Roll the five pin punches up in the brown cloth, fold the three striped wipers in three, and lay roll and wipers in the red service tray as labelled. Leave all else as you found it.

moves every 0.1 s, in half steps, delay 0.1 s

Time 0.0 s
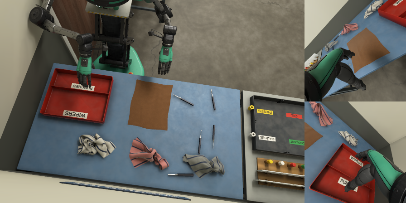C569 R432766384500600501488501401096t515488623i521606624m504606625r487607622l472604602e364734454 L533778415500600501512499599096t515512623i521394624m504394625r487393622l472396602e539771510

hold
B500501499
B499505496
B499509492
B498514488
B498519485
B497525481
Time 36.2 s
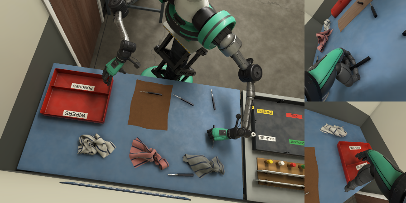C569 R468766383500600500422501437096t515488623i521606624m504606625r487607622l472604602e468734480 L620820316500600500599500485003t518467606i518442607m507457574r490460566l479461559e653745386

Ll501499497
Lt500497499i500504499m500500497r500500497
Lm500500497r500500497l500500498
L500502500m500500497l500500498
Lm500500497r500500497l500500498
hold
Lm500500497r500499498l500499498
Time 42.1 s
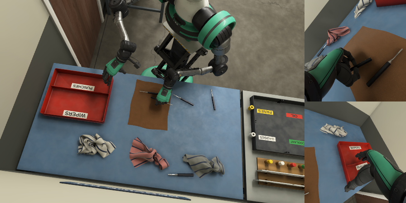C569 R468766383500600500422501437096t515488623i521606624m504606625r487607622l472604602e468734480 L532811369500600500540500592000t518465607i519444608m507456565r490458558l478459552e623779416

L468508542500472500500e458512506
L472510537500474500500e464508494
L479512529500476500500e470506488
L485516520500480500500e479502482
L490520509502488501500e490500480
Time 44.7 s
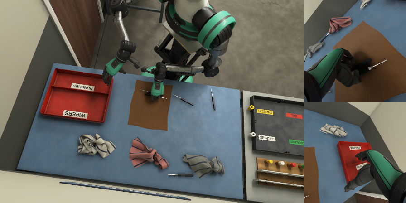C569 R468766383500600500422501437096t515488623i521606624m504606625r487607622l472604602e468734480 L524817379500600501514500599012t517473606i518436608m506456574r490460566l478461559e612781414

L500494500t500499501
L500480500t500499500i500502499m500500499r500499499l501500500
L501464498t500497500i500503499m500500497r500500497l501500497
L502454494t500499500i499499500m500500501r499500500l501500500
L507450479498498499500i499497501m500500502l500500501
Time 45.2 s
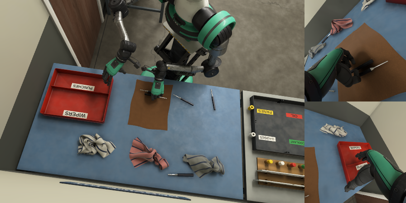C569 R468766383500600500422501437096t515488623i521606624m504606625r487607622l472604602e468734480 L525812379500600500514500599009t517471606i518438607m506456572r490460564l479461558e611782414

L513452458m500500502r500500502
L520460437
L526466418e508492460
L530470407500498500500i500499500e511490455
L532472401
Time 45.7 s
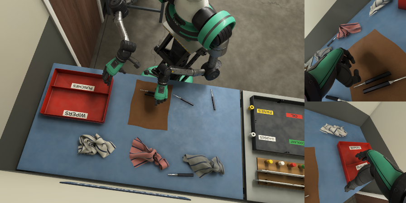C569 R468766383500600500422501437096t515488623i521606624m504606625r487607622l472604602e468734480 L529801364500600500513500599011t517471606i517435608m506457574r490460566l479461559e611781408

L532476401t500501501
L532480407
L532484414498498499500t500501500
L533484418498496499500
L534484421
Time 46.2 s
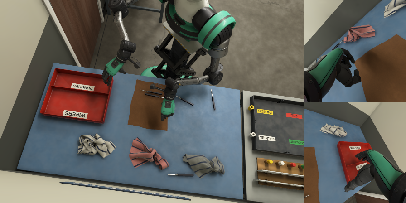C569 R468766383500600500422501437096t515488623i521606624m504606625r487607622l472604602e468734480 L538796340500600500512500599012t517472607i517434608m506457574r490460566l479461559e613778399

L534486421500498500500e509484467
L535488419499498502500e510482465
L537488420499496502500
L538490420
L538488420498496499500
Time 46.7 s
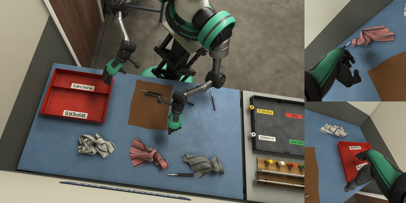C569 R468766383500600500422501437096t515488623i521606624m504606625r487607622l472604602e468734480 L548793317500600500509500600012t517472606i517434608m506457574r490460566l479461559e615773389

L537490420
L535490419
L535492419500498500500
L534494421500496500500
L531496422
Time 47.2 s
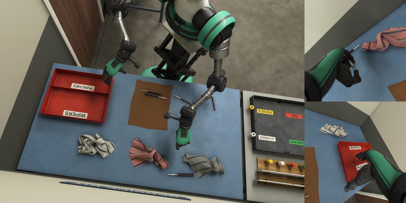C569 R468766383500600500422501437096t515488623i521606624m504606625r487607622l472604602e468734480 L557791298500600500507500600012t517472606i517434608m506457574r490460566l479461559e614769382

L527498423498496499500
L527502416
L527510410
L525520403499498502500
L524528402497496501500
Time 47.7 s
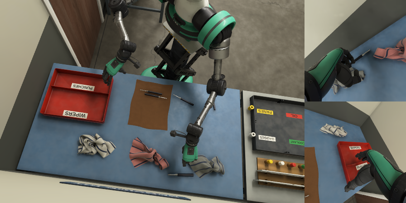C569 R468766383500600500422500437096t515488623i521606624m504606625r487607622l472604602e468734480 L564792276501600500505500600012t517472606i517434608m506457574r490460566l479461559e610762372

L522538408
L518544419498496499500
L512550441
L506554464
L502552484
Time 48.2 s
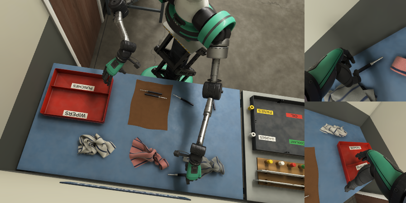C569 R468766383500600500422501437096t515488623i521606624m504606625r487607622l472604602e468734480 L570805255500600500502500600012t517472606i517434608m506457574r490460566l479461559e597748360

L499542496
L500528500
hold
hold
hold
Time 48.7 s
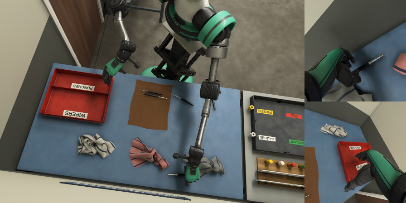C569 R468766383500600500422501437096t515488623i521606624m504606625r487607622l472604602e468734480 L570811255500600499502501600012t517472606i517434608m506457574r490460566l479461559e594747359

L497504501
L497510501t500502500i500498500
L499516504
L499522504t500501500
L499528502
L498526499
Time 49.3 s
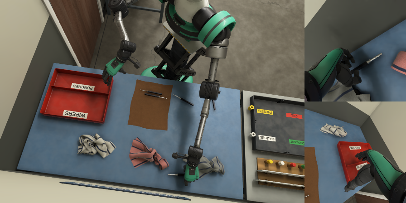C569 R468766383500600500422501437096t515488623i521606624m504606625r487607622l472604602e468734480 L570815255500600500502500600015t517474606i517432608m506457574r490460566l479461559e593747359

L500520500
L500512500
L502506501500500500500
hold
hold
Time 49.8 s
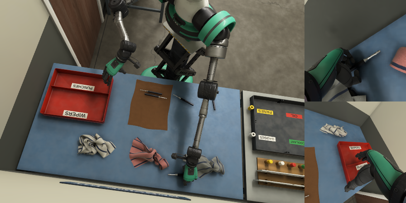C569 R468766383500600500422501437096t515488623i521606624m504606625r487607622l472604602e468734480 L569819255500600500502500600014t517474606i517432608m506457574r490460566l479461559e590743357

L500498500
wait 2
L500500500
hold
L500502500
hold
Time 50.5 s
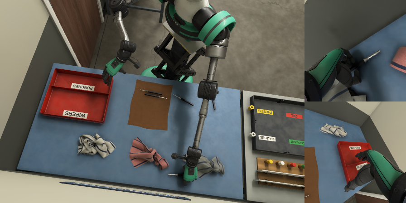C569 R468766383500600500422501437096t515488623i521606624m504606625r487607622l472604602e468734480 L570819255500600500502500600014t517474606i517432608m506457574r490460566l479461559e590742357

L500502500
hold
L499502502
hold
L499502502
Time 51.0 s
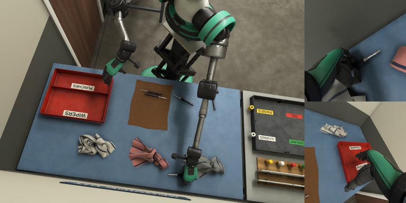C569 R468766383500600500422501437096t515488623i521606624m504606625r487607622l472604602e468734480 L570820255500600500502500600014t517474606i517432608m506457574r490460566l479461559e589741356

hold
hold
Li499501500
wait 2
Lt500497500i500503500
Lt500495500i500505500
hold
Li500505500
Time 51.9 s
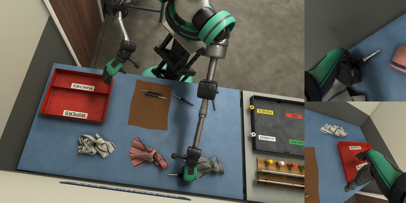C569 R468766383500600500422501437096t515488623i521606624m504606625r487607622l472604602e468734480 L569820255500600499502501600011t517471606i518435607m506457574r490460566l479461559e589741356

L500502500i500505500
Lt500498500i500500501
Li500498500
Lt500500499i500502499m500500499r500500499
Lt501499499i501505499m500500497r500500497l500500498
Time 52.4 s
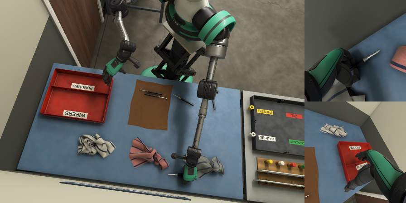C569 R468766383500600500422501437096t515488623i521606624m504606625r487607622l472604602e468734480 L569820255500600499502501600005t517468606i518439607m506457574r490460566l479461559e588740356

Li501505499
Lt501497499m500500497r500500497l501500497
Lt500497499i500504499m500500497r500500497
Lm500500497r500500497l501499498
Lm500500497r500500497l500500498
Lm500500497l500500498
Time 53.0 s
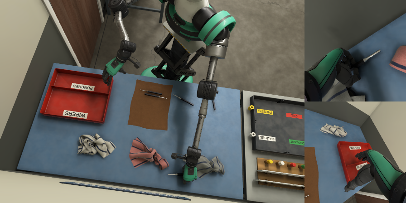C569 R468766383500600500422501437096t515488623i521606624m504606625r487607622l472604602e468734480 L569820255500600499502501600004t518467606i518440607m506457569r490460561l479460556e588740356

hold
Lm500499498r500499498l500499498
hold
hold
L503494499m500500499r499498499l500499499
L502486501
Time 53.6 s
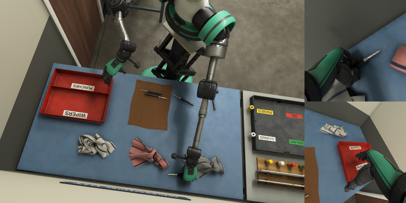C569 R468766383500600500422501437096t515488623i521606624m504606625r487607622l472604602e468734480 L569820255500600500502500600004t518467606i518440608m506456565r490459558l479459552e588740356

L502478501
L502476501t500497499i501505498
L500476500
L499478502
L500478500
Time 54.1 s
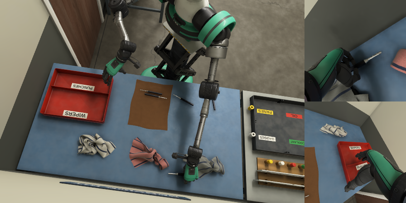C569 R468766383500600500422501437096t515488623i521606624m504606625r487607622l472604602e468734480 L569815255500600500502500600003t518467607i518442608m506456564r490458557l478459552e593747359

L500478500
L500484500
hold
hold
hold
L499488504
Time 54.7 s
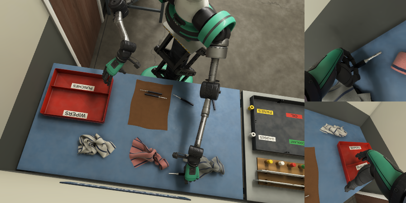C569 R468766383500600500422501437096t515488623i521606624m504606625r487607622l472604602e468734480 L570812255500600500502500600003t518467607i518442608m506456564r490458557l478459552e595748359

L499476508
L500458517
L500446525502502501500
L498450535502504501500
L496464541
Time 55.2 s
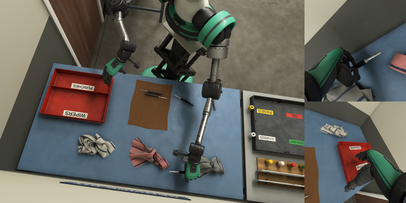C569 R468766383500600500422501437096t515488623i521606624m504606625r487607622l472604602e468734480 L569805258500600500502500600003t518467607i518442608m506456564r490458557l478459552e600752362

L496482547500502500500
L495490551
L494496559502502501500
L493496563502502501500
L493498569
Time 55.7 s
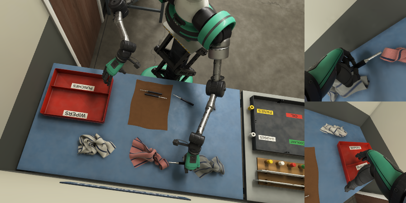C569 R468766383500600500422501437096t515488623i521606624m504606625r487607622l472604602e468734480 L568800271500600500504500600003t518467607i518442608m506456564r490458557l478459552e609761370

L492498571500502500500
L489500573
L488500570502504501500
L487500567
L486500565
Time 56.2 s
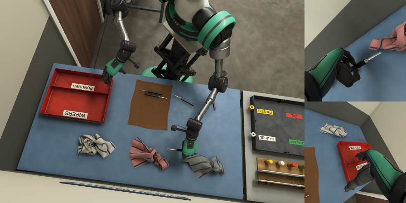C569 R468766383500600500422501437096t515488623i521606624m504606625r487607622l472604602e468734480 L565800290499600500507500600003t518467607i518442608m506456564r490458557l478459552e617769383

L484500564501502498500
L481500561
L479502560
L475502559502502501500e509510524
L473504558
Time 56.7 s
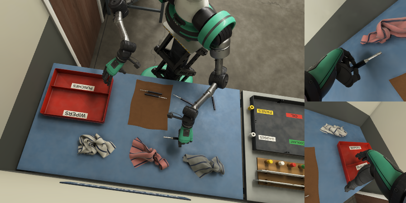C569 R468766383500600500422501437096t515488623i521606624m504606625r487607622l472604602e468734480 L561800305500600500508500600003t518467607i518442608m506456564r490458557l478459552e619773390

L473504558500502500500
L471504558500502500500
L469504559
L468504556500502500500
L468506556
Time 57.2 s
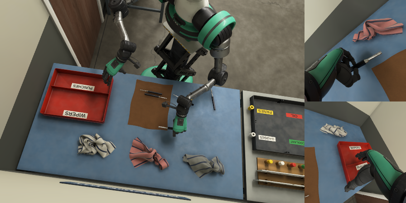C569 R468766383500600500422501437096t515488623i521606624m504606625r487607622l472604602e468734480 L553801320500600500509500600003t518467607i518442608m506456564r490458557l478459552e619775396

L468508556502504501500
L467508558
L467508558
L467506558500502500500
L469508557e494506517
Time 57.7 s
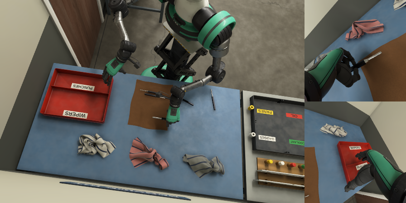C569 R468766383500600500422501437096t515488623i521606624m504606625r487607622l472604602e468734480 L544803335499600500512500599003t518467607i518442608m506456564r490458557l478459552e617778402

L471508558500502500500
L473508558500502500500
L473508560
L474508561502502501500
L476508562502504501500
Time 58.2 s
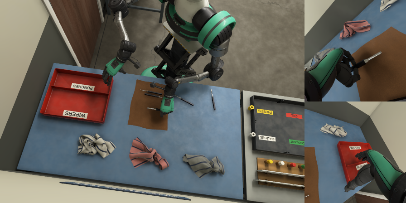C569 R468766383500600500422501437096t515488623i521606624m504606625r487607622l472604602e468734480 L537806350500600500513500599003t518467607i518442608m506456564r490458557l478459552e615780408

L478508569
L479506573501502498500
L480506576500502500500e496504524
L481508574500504500500e499502521
L481512567e502500507
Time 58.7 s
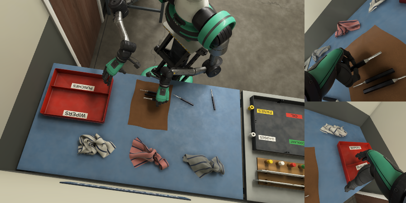C569 R468766383500600500422501437096t515488623i521606624m504606625r487607622l472604602e468734480 L531808368500600500515500599003t518467607i518442608m506456564r490458557l478459552e614781415

L482514557e500498494
L487520538500502500500t500496498e501498492
L490526522
L494526511
L496524505
